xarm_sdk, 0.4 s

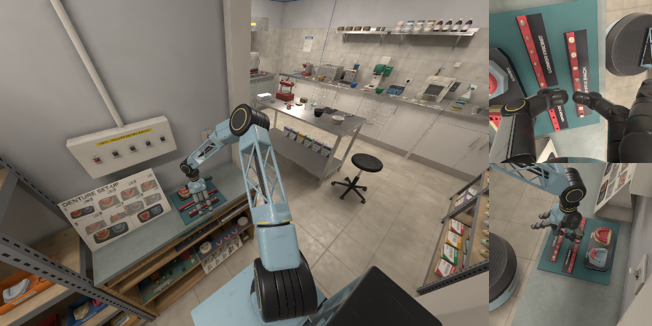R 718 6 59, -10 -2 -99, -99 14 10, 6, tips 0 -16 158, 30 124 158, 0 13 160, -30 122 159. Camera 10 155 914, 63 -44 -64, -57 -82 0
arm.set_servo_cartesian([718.2, 5.7, 58.8, 174.4, -1.8, -98.0])
arm.set_gripper_position(33)
arm.move_thumb(0.0, -15.9, 157.6)
arm.move_index(30.3, 123.7, 157.9)
arm.move_middle(0.0, 13.4, 159.8)
arm.move_ring(-30.3, 122.4, 159.1)

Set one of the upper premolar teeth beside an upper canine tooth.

arm.set_servo_cartesian([698.0, -6.6, 40.1, 172.2, -2.0, -86.4])
arm.set_gripper_position(36)
arm.move_thumb(0.0, -16.3, 157.6)
arm.move_index(30.3, 125.5, 156.1)
arm.move_middle(0.0, 13.0, 159.9)
arm.move_ring(-30.3, 125.1, 156.7)
